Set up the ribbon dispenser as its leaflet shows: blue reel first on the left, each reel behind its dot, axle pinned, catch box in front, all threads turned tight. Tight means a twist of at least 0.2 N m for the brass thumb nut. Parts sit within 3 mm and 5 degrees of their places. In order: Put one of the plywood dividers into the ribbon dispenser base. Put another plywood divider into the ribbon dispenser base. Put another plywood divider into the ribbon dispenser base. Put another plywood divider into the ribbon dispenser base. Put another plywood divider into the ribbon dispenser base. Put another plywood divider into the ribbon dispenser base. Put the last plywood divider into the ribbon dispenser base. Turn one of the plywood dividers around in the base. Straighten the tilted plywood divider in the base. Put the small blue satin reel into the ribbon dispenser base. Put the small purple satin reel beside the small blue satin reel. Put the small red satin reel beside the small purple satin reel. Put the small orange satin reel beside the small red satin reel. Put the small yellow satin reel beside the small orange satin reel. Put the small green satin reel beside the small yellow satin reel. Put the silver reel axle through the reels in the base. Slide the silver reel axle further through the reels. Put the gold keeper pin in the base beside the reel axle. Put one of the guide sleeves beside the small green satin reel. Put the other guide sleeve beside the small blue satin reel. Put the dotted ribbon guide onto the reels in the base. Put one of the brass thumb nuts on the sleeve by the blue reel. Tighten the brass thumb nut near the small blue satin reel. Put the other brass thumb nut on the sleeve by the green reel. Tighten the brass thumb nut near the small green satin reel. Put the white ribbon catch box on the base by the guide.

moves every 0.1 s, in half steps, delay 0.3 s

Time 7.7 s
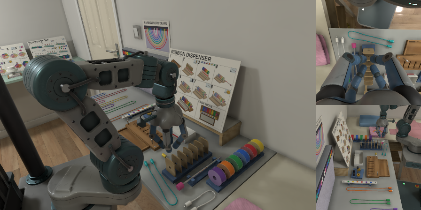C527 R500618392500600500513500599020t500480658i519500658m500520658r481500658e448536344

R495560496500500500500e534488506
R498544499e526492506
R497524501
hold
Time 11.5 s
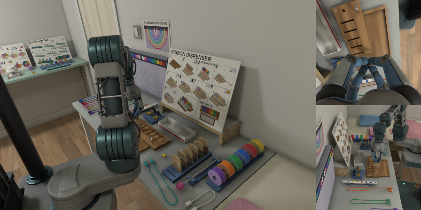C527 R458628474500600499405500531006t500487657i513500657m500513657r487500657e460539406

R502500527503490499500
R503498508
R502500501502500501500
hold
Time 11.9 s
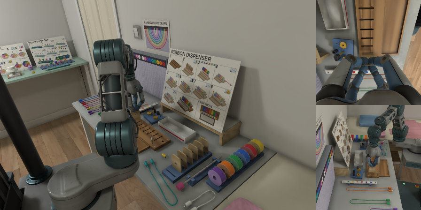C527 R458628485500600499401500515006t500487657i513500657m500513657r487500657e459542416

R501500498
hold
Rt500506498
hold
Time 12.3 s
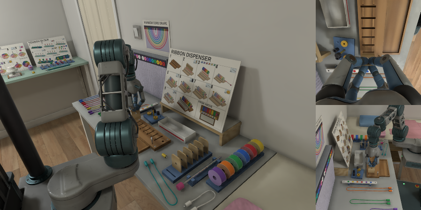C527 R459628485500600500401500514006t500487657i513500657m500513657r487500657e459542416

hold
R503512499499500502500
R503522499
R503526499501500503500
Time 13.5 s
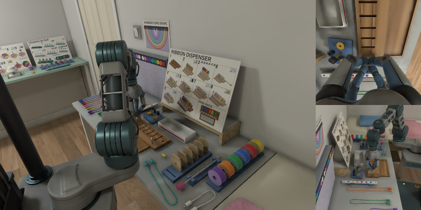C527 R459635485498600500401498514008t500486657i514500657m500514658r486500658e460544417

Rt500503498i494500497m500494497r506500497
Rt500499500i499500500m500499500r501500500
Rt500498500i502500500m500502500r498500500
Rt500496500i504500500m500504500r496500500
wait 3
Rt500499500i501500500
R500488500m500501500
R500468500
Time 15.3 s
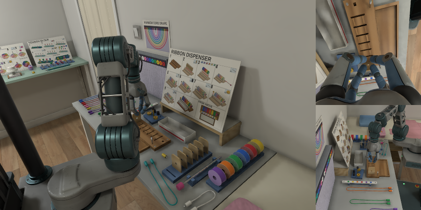C527 R468627468499600501410498544020t500480657i519500657m500519657r481500657e464537399

R558502386498558499500
R559502384497556501500
R559502384497556501500
R558502386498556499500
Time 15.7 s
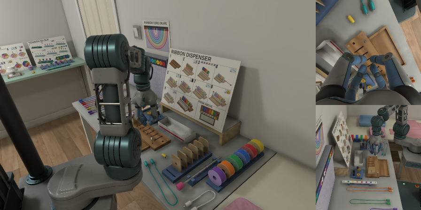C527 R480628444499600501436498577020t500480657i519500657m500519657r481500657e466533378

R558502386498556499500
R560502386497556501500
R554502395497552501500
R546502409498546499500
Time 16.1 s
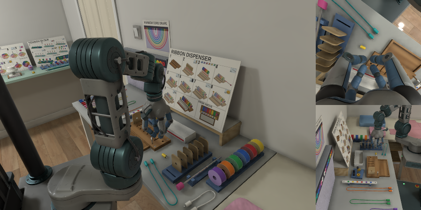C527 R493628419500600501472499596020t500480657i519500657m500519657r481500657e463532360

R536500428498536499500e490500466
R527500446498526499500e497500477
R517500468498516499500e498500488
R507500488498508499500
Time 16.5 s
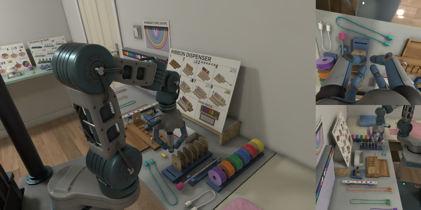C527 R503628400500600501505499600020t500480657i519500657m500519657r481500657e460532350

hold
R500500500
hold
hold
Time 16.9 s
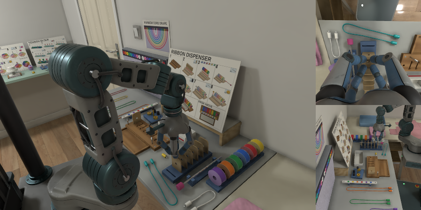C527 R505628396500600500513500599020t500480657i519500657m500519657r481500657e460532348

R500514500
R499528502
R499532502
R498526499
R500516500
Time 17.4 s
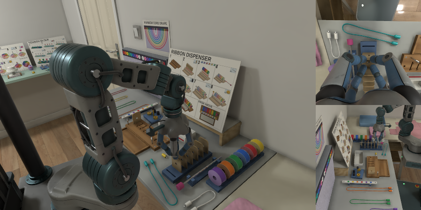C527 R505631396500600500513500599020t500480657i519500657m500519657r481500657e461532349

R500506500
hold
Rt500504500i495500500m500495500r505500500
hold
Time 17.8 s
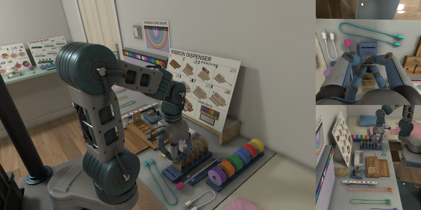C527 R505635396500600500513500599020t500480657i519500657m500519657r481500657e462532351

Rt500505500m500495500r505500500
Rt500505500i495500500m500495500r505500500
Rt500505500i499500500m500497500r505500500
Rt500501499i497500498m500497498r503500498
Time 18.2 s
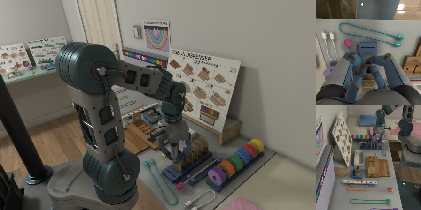C527 R505635396500600500513500599012t500484657i515500658m500515658r485500658e462532351

Rt500503497i493500495m500492495r507500495
R500500500t500506496i488500493m500488493r511500493
Rt500507496i488500494r512500494
Ri489500495r510500495
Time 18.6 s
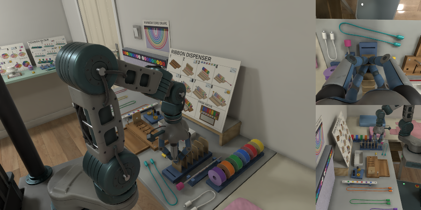C527 R505635396500600500513500599009t500486657i514500657m500514657r486500657e462532351

hold
hold
R500476500
R494456504500496500500
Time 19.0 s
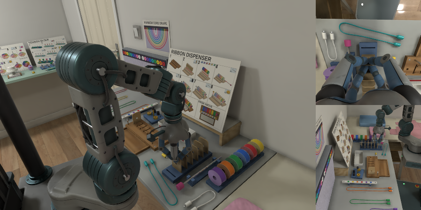C527 R505635396500600500513500599007t500487656i513500657m500513657r487500657e462532351

R467460527500480500500
R438480556500462500500
R411494578500450500500
R399498588499442502500
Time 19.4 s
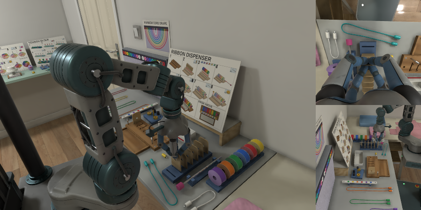C527 R502629398500600500507500600007t500487656i513500657m500513657r487500657e459532348

R398498594499436502500
R405498604499434502500
R416498613500434500500
R430498621502434501500
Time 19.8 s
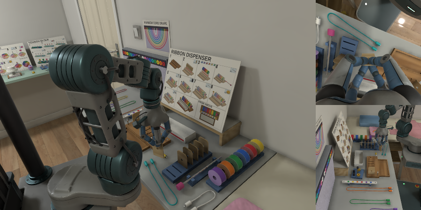C527 R482628415500600500467500594007t500487656i513500657m500513657r487500657e461533353

R449498628502434501500
R464498634502436501500
R479498639502436501500
R489498636502438501500
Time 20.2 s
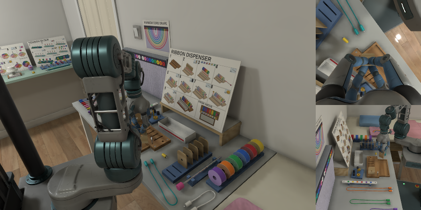C527 R468627440500600499427501568007t500487656i513500657m500513657r487500657e463533375

R495498626502446501500
R497502607503454499500
R500510574503468499500
R501518539503482499500
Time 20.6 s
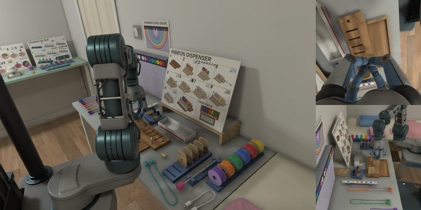C527 R464627468499600499405500530007t500487656i513500657m500513657r487500657e462537401

R502514516
R502506505
hold
hold
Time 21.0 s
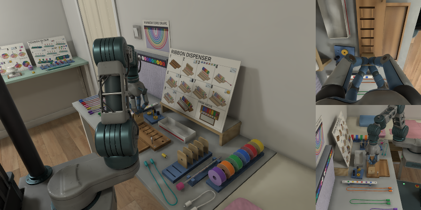C527 R463630479500600499401500514007t500487656i513500657m500513657r487500657e461540411

hold
R503506497501500503500
R503512497503498503500
R503516497
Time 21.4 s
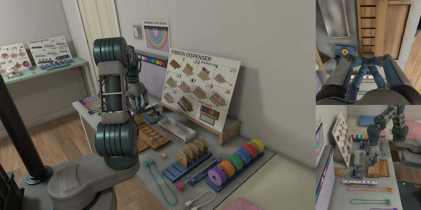C527 R463630479500600500401500515007t500487656i513500657m500513657r487500657e461540411

R501518498
R500518500
R500516500
R500510500
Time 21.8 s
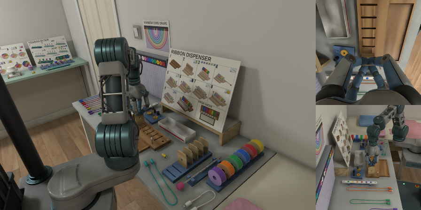C527 R464633479498600501401498514007t500487656i513500657m500513657r487500657e462540411

hold
hold
hold
Rt500503498i495500497m500495497r505500497
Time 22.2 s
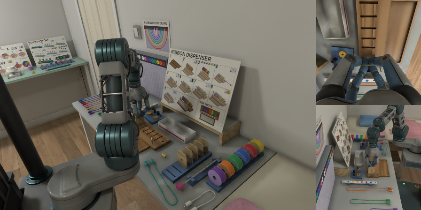C527 R464635479498600501401498514007t500487656i513500657m500513657r487500657e462541412

Rt500501500i501500500m500500499r501500500
Rt500498500i502500500m500502500r498500500
Rt500498500i502500500m500502500r498500500
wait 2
R500488500t500498500i502500500m500502500r498500500
R500468500t500497500r497500500
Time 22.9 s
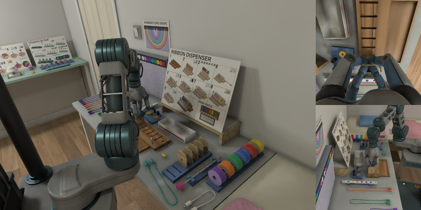C527 R464635479498600501401498514012t500484657i515500657m500515657r485500657e462541412

R507458488500508500500t500498500r498500500
R522464464500520500500i502500500m500502500r498500500
R540476434499536502500m500502500r498500500
R555490408499552502500t500499501
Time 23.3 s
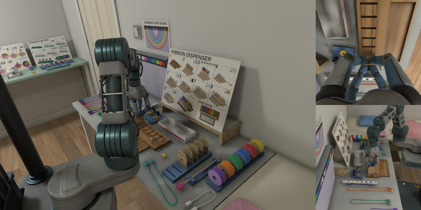C527 R464631479498600501401498514015t500482656i517500657m500517657r483500657e462539409

R564500392497562501500
R567504385497564501500i501500501m500501501
R568502383498564499500
R568502383498566499500
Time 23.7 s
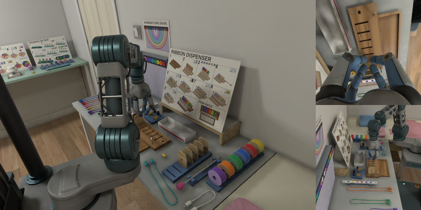C527 R473627464498600502410498543018t500481657i519500657m500519657r481500657e465535393

R569502386497566501500e506496414
R569504386497566501500
R570504384497564501500
R567502385498564499500
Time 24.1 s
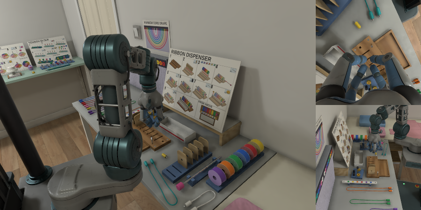C527 R487628439499600502440498580020t500481657i520500658m500520658r481500657e467533373

R563502394498560499500
R556502406498554499500
R544502425497542501500
R531502446497530501500
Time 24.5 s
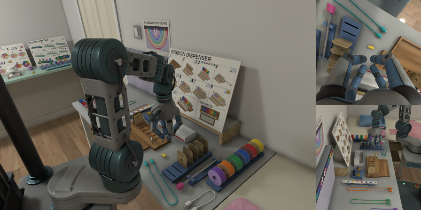C527 R502628415500600501483499598020t500481657i520500658m500520658r481500657e465533359

R520500467498518499500
hold
R503500499498502499500
R500500500
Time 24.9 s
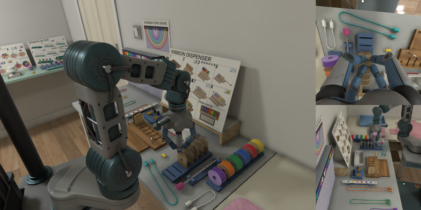C527 R510629401499600501511499599020t500481657i520500658m500520658r481500657e464533354

hold
hold
R499514502
R499528502
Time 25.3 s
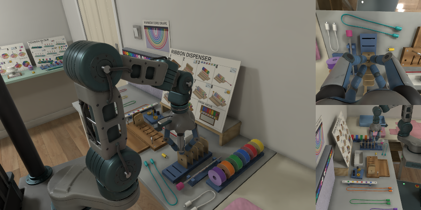C527 R511629400500600500513500599020t500481657i520500658m500520658r481500657e464533355

R501532503
R500526500
R500516500
hold
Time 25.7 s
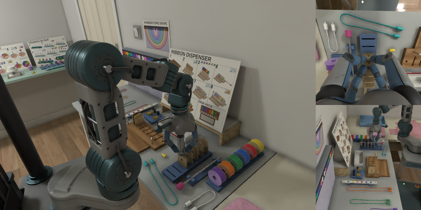C527 R511632400500600500513500599020t500481657i520500658m500520658r481500657e466533356

R500500500
Rt500505500i494500500m500494500r504500501
hold
Rt500505500i494500500m500494500
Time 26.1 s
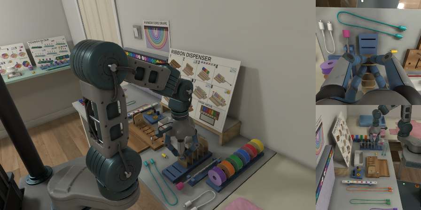C527 R511635400500600500513500599020t500481657i520500658m500520658r481500657e466533357

Rt500505500i494500500m500494500r505500500
Rt500501500i499500500m500499500r506500500
Rt500501499i497500498m500496498r503500498
Rt500504497i492500495m500492495r506500496
Rt500508496i487500493m500487493r510500494
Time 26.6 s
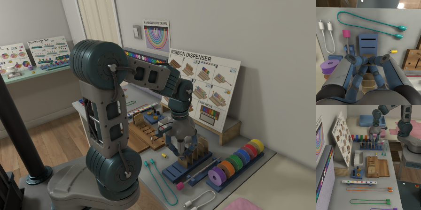C527 R511635400500600500513500599009t500486658i514500659m500514659r485500658e466533357

Rt500508496i486500493m500486493r512500494
hold
Rr511500494
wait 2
R500476500
R496456505500498500500
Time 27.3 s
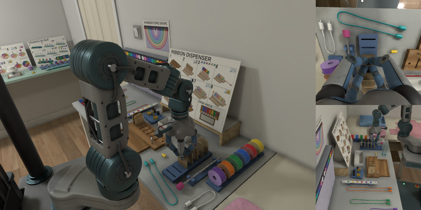C527 R511635400500600500513500599006t500487657i513500657m500513658r487500657e466533357

R478460536500492500500
R459480574500482500500
R442492604500474500500
R434496613500472500500
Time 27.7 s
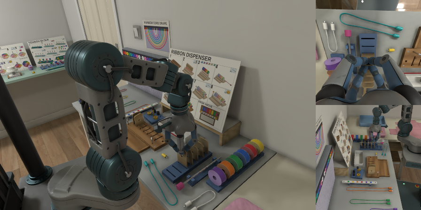C527 R509629403500600500510500599006t500487657i513500657m500513658r487500657e464533356

R432498617500472500500
R432498617500468500500
R435498609500450500500
R442498599502430501500
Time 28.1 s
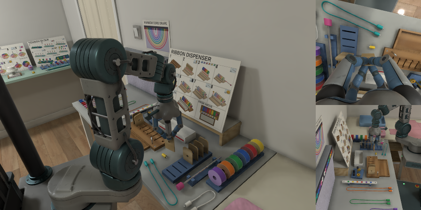C527 R496628426500600500491500600006t500487657i513500657m500513658r487500657e466533367

R445498592502418501500
R447498591502412501500
R447498591500410500500
R449498587500412500500
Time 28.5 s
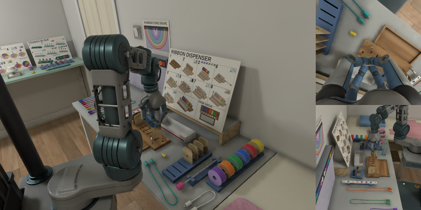C527 R483627447500600500448500585006t500487657i513500657m500513658r487500657e466534383

R452498580502420501500
R459502572502430501500
R473512549503452499500
R485520526503474499500
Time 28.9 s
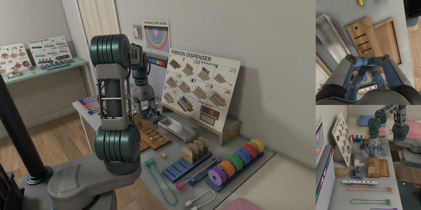C527 R472627465500600499407500538006t500487657i513500657m500513658r487500657e464536398

R494514508502490501500
hold
hold
hold
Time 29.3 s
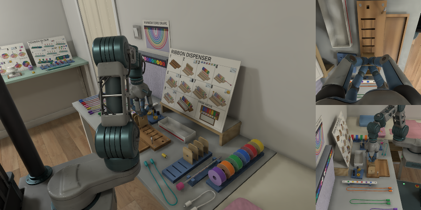C527 R469630472500600500401500515006t500487657i513500657m500513658r487500657e463538405

Rm501487493
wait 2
R499506497m501487493
R499514497501500503500m501487493
R499518497m501487493
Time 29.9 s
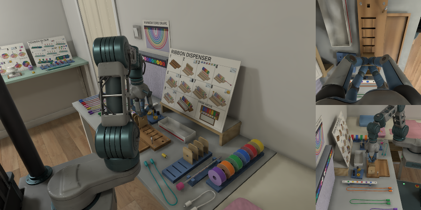C527 R468630473500600500401500515006t500487657i513500657m500513658r487500657e463538405

R501518498m501487493
R500518500m501487493
R500516500m501487493
R500510500m502487493
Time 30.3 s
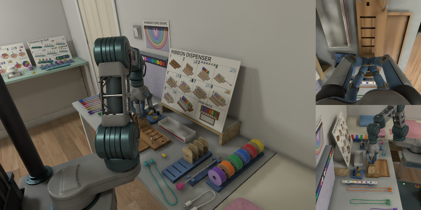C527 R468633472498600501401498515006t500487657i513500657m500513658r487500657e464539406

Rm502487493
Rm502487493
Rm502487493
Rm502487493r510499495
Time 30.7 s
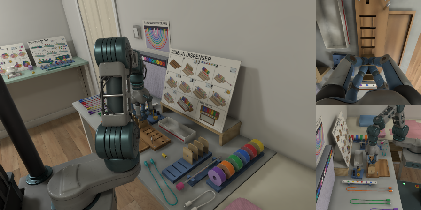C527 R468635472498600501401498515006t500487657i513500657m500513658r487500657e464539406

Rt500503499i494500497m501493497r505500498
Rt500500499i501500500m500499500r500500499
Rt500498500i502500500m500502500r498500500
Rt500496500i504500500m500504500r496500500
Rr497500500
hold
Ri502500500m500502500
hold
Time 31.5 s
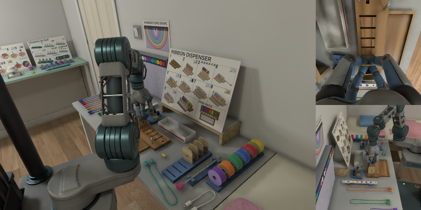C527 R468635472498600501401498515012t500484657i516500658m500516658r484500657e464539406

R500488500t500498500i502500499m500503499r498500500
R500466500
R511456485500510500500i501500500
R528464459498526499500
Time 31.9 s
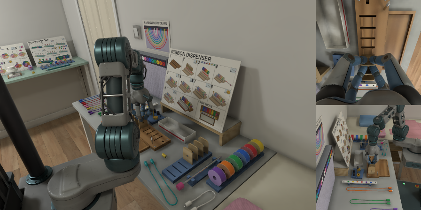C527 R468635472498600501401498515016t500483657i518500658m500518658r483500657e464539406

R551480430498546499500
R567492407500562500500
R578500391499570502500
R582502385497574501500e518492410
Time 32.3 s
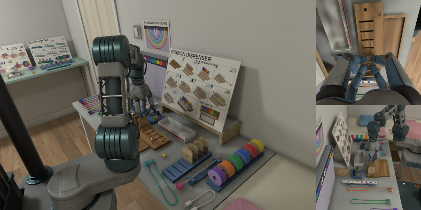C527 R472628467499600500404499527020t500481657i519500657m500520657r481500657e465536397

R582504385498576499500
R583502383498576499500
R582502385498576499500
R582504387498574499500
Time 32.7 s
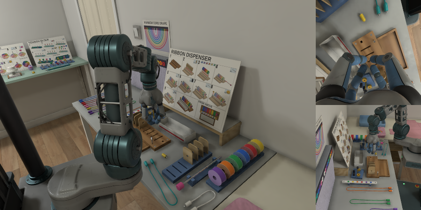C527 R488628444499600501430499571020t500481657i519500658m500520657r481500657e468534378

R577502393498570499500
R568502405500562500500
R556502423498550499500
R540502445498536499500
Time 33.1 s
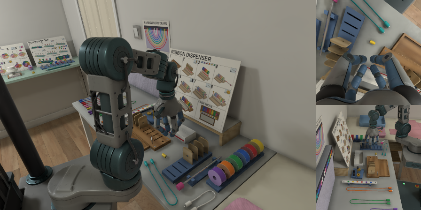C527 R506628420500600501477499597020t500481657i519500658m500520657r481500657e468533364

R524500469498522499500
R510500487
R502500496
R500500500500500500500
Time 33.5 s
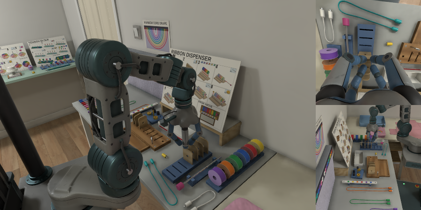C527 R516629406500600500510499599020t500481657i519500658m500520657r481500657e468533360

hold
hold
hold
R499514502
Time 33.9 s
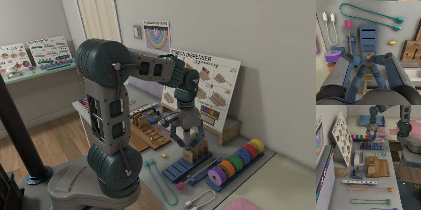C527 R517629405500600500513500599020t500481657i519500658m500520657r481500657e468533360

R499528502
R499532502
R500526500
R500516500
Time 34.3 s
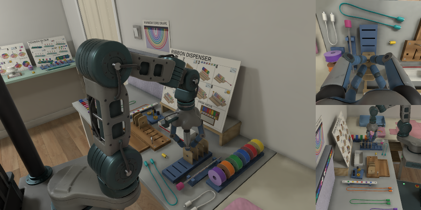C527 R517630405500600500513500599020t500481657i519500658m500520657r481500657e469533361

R500506500500500500500
hold
Rt500504500i495500500m500496500r505500500
hold
